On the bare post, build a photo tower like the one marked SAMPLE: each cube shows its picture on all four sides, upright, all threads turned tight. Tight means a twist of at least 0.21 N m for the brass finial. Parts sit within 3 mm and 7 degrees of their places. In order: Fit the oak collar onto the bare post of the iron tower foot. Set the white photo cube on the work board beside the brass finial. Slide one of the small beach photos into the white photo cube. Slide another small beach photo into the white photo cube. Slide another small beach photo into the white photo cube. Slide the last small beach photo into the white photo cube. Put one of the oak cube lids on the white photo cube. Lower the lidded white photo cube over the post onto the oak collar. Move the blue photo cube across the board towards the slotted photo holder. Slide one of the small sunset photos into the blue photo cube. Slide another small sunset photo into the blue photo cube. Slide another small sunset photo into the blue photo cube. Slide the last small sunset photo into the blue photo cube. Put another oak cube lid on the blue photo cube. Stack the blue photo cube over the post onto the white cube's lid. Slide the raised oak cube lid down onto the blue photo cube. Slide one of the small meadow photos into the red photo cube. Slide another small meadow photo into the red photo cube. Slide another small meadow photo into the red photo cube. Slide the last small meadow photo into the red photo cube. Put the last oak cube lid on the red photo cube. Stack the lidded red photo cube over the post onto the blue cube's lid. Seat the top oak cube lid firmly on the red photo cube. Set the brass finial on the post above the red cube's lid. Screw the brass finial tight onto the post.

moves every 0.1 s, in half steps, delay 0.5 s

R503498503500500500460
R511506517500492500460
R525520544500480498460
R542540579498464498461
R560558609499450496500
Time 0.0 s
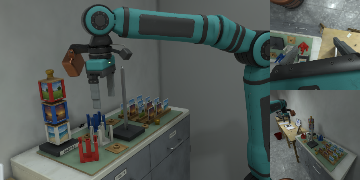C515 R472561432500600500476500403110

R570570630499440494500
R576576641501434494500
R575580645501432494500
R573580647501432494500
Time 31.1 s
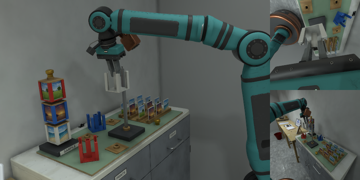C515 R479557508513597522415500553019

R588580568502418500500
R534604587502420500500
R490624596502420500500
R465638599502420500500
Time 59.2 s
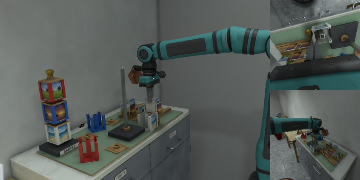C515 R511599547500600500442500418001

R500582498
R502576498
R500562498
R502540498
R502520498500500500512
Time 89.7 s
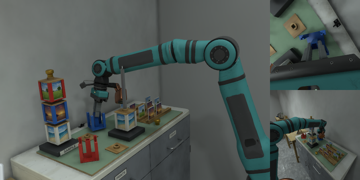C515 R443613547478597487451500587019

R589518562500456500500
R570514546500468500500
R543506528502480500500
R524502513
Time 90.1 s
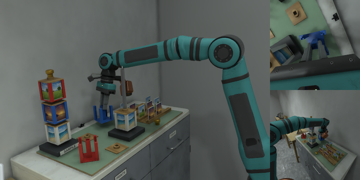C515 R453608555480597483436500577019

hold
hold
hold
hold
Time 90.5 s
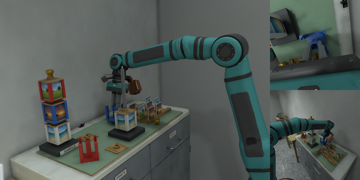C515 R466611565484596479420500560019

R500516498
R500532498
R500534498
R500522498500500500510
R502506498500500500508
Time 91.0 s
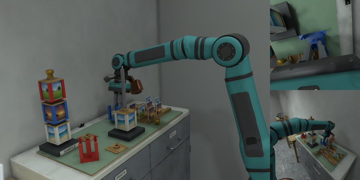C515 R468612566485597479419500558019

hold
hold
hold
hold
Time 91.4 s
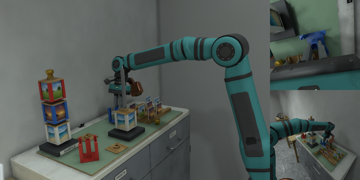C515 R468615566485597479419500558019

R500468498
R500436498
R504404499
R512390503502500498493
R534410513505500497500
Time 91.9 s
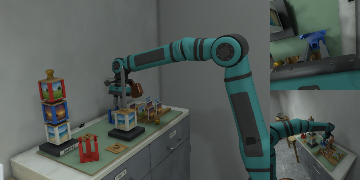C515 R468616566485597479419500558027

R560440525508500493500
R593480542512500490500
R621510555517500487500
R641528565521502486500
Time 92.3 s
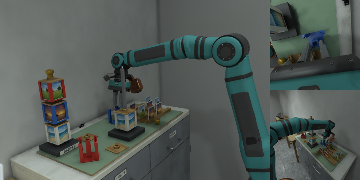C515 R468608566485597479419500558027

R649536567522502484500
R641536565522502484500
R629534558519500486500
R604528547515500489500
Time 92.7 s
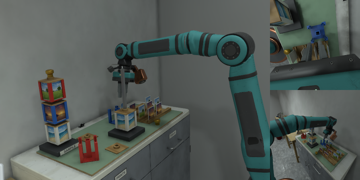C515 R477599571488598483419500558020

R580520536512500490500
R551512521
hold
hold
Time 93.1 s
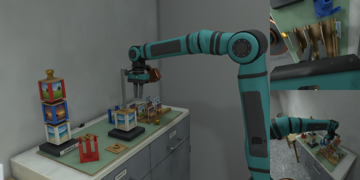C515 R498605581495600493419500559020

hold
hold
hold
R502516498
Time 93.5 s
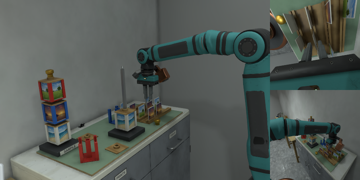C515 R510608586499600499419500559020

R500534498
R500546498
R500544498
R502530498
hold
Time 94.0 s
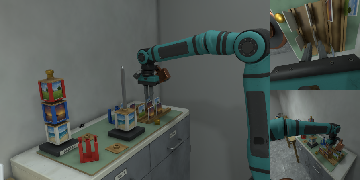C515 R510608587500600500419500559020

hold
R500498498500500500480
hold
hold
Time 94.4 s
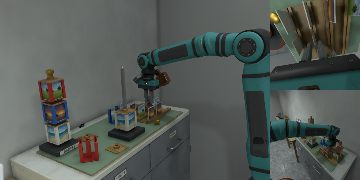C515 R510615587500600500419500559020

hold
hold
hold
hold
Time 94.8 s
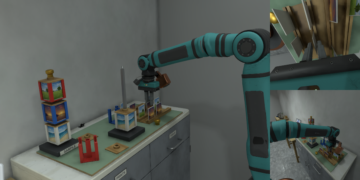C515 R510616587500600500419500559005

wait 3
R501464496
R499430496502498500500
R491386492502486500500
R480366488502472500500
R457378481500442500500
R436404472500416500500
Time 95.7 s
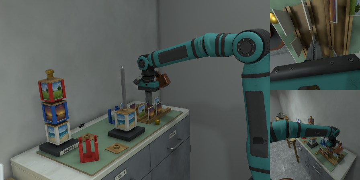C515 R510616587500600500419500559001

R415438465500390500500
R402464461500376500500
R395480455500370500500
R391492454500368500500
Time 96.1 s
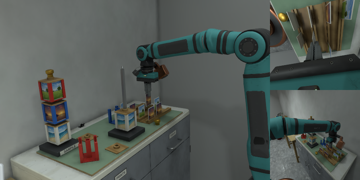C515 R509601586500600500415500552001

R393500455500374502500
R399508458498382502500
R412512463498400502500
R429516468500420500500
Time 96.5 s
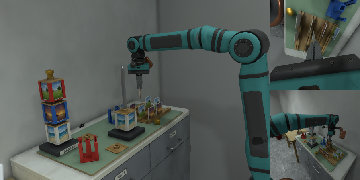C515 R496591581500600500400500501001

R451524479500448502500
R472528486500470502500
R489524494
hold
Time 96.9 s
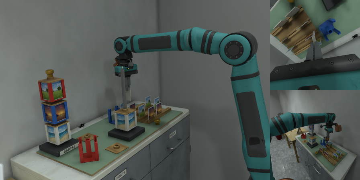C515 R480592575500600500420500440001

hold
hold
hold
R500500498
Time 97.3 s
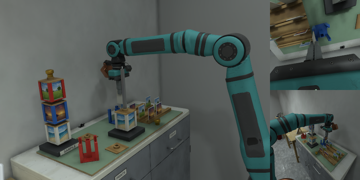C515 R473595572500600500441500419001

R500504500
R500510500
R500516498
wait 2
R502502498
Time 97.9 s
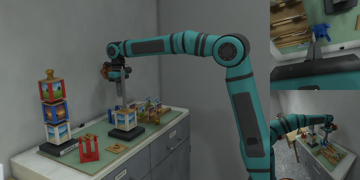C515 R472597572500600500442500419001

hold
hold
hold
R500522498
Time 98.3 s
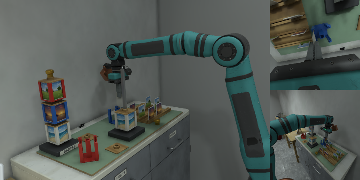C515 R472599572500600500442500419001

R500546498
R500572498
R500582498
R503574497
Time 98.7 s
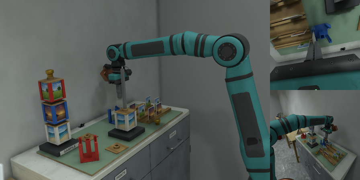C515 R472600572500600500442500419001

R503560497
R503538497
R502518498502500500512
R500506498
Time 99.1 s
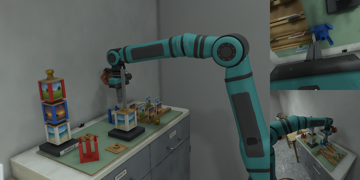C515 R472607572500600500442500419001

hold
hold
hold
hold
